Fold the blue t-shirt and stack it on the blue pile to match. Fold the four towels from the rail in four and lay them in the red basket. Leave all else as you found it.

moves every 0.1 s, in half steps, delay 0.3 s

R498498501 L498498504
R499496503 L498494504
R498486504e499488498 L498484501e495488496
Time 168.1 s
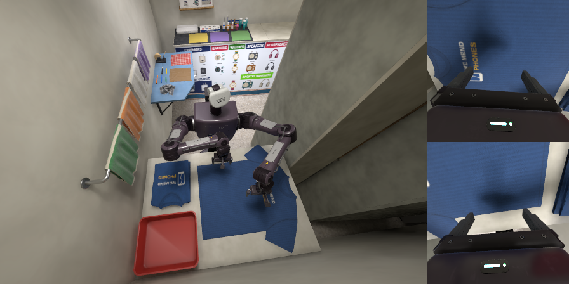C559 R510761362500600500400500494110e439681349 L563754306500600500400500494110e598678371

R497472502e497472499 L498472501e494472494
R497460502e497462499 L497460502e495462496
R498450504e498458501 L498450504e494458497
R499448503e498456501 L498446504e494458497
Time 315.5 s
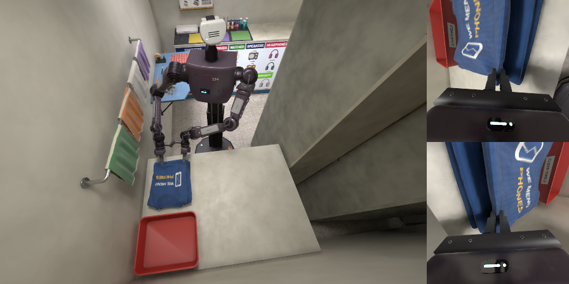C559 R394781371501574433508433426007e389701489 L436781376486573433491567574008e526704410

R503504510
L502500503
hold
hold
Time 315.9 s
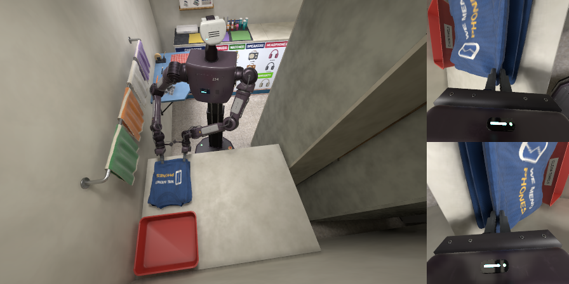C559 R394785375504574433509433426007e389700490 L436785379484572433491567574008e526704411

R499502503 L499500503
R495504503500498500519 L496504505500500500518
hold
R499498503500500500500
hold
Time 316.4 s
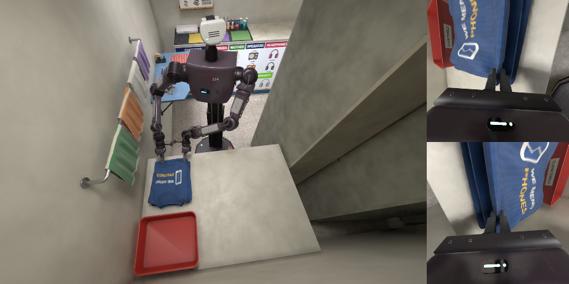C559 R394785375503574433509433426007e389701491 L435785379484572433491567574008e525705411

hold
hold
hold
hold
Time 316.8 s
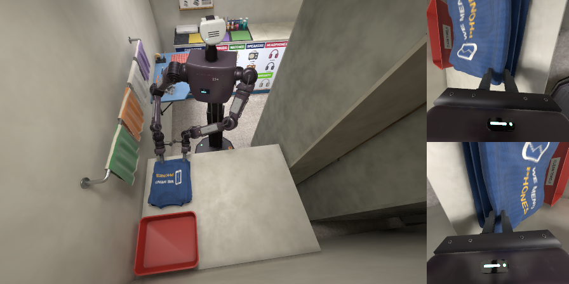C559 R393786375504574433509433426020e389700490 L435786380484572433492567574026e524705412

R503496505 L502496503
R501490513 L502490512
R500486521 L500486521
R499484523 L499484523
R498484524 L500484525
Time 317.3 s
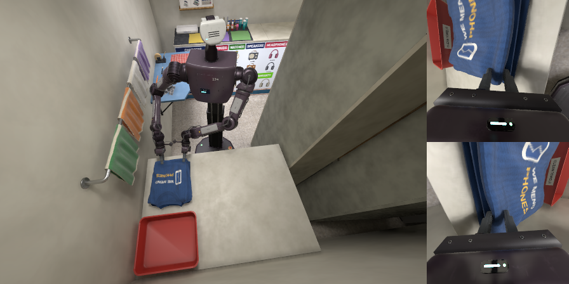C559 R393786375504574433509433426026e389700491 L435786380484572433492567574026e525705412

R501482527 L500482528
R502480531 L502480531
R503478533 L503478533
R503476530 L502476531
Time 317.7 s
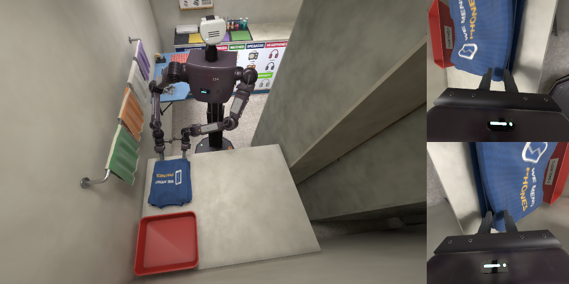C559 R393783379504574433509433426026e387697495 L434783384484572433492567574026e525705412

R509464525 L508464526
R515452519e495474524 L514452517
R517446513 L519446512
R516450512 L519450512
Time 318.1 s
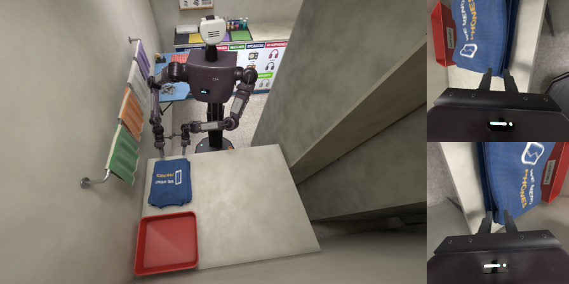C559 R393778387504574433509433426026e385691500 L434778391484572433491567574026e526705411

R511470507 L511470507
R505490504
hold
hold
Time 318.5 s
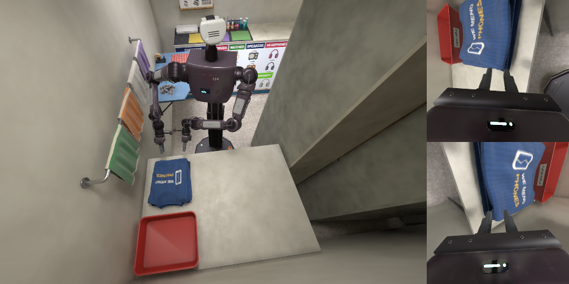C559 R396767390504574433509433426026e383684506 L438767395483572433492567574026e531704408

hold
L504498502
hold
L504498502
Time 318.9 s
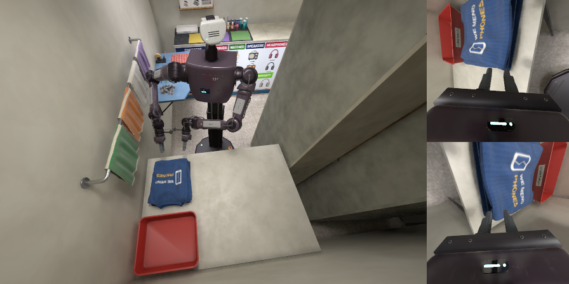C559 R396766390504574433509433426026e383684506 L438766395484572433492567574026e531704408

hold
L503500501
hold
hold
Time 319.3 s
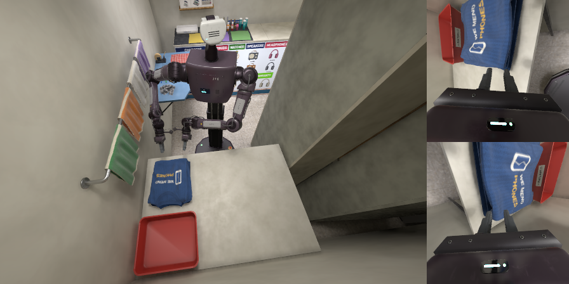C559 R396766390504574433509433426026e383684506 L438766395484572433492567574026e531704407

R503492501 L504494502
R503480501e499484498 L504480502e499482498
R502470503e499470498 L503468501e497466499
R502468503e501466497 L501468502e497464502
R502476503e501478497 L502478503e498478504
